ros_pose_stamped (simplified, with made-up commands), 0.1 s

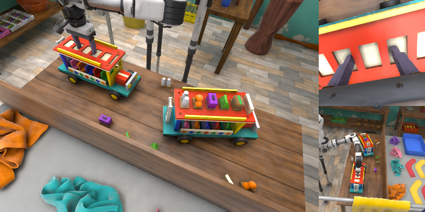R 642 -281 194, 0 0 -100, -10 -99 0, 72. Base. Camera 1186 201 721, -56 -12 -82, -30 95 6
pose: {position: {x: 0.6418, y: -0.2810, z: 0.1945}, orientation: {x: 0.999, y: -0.052, z: 0.001, w: 0.000}}
gripper: {position: 0.0716}
base: {forward: 0.0000, left: 0.0000, turn_left: 0.000}

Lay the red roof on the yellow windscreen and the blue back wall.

pose: {position: {x: 0.6411, y: -0.2791, z: 0.2025}, orientation: {x: 0.999, y: -0.053, z: 0.001, w: 0.000}}
base: {forward: 0.0002, left: 0.0002, turn_left: 0.000}
